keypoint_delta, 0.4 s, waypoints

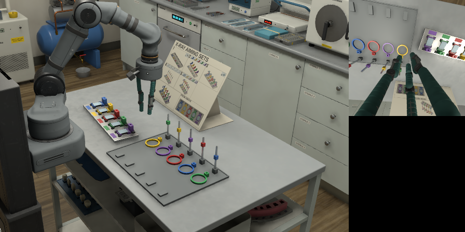R -87 788 1550, -5 100 0, -100 -5 6, 29. Base. Camera 951, 1 47 88, 100 -2 0

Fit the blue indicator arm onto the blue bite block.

R624496402502498479515502522 B500500500
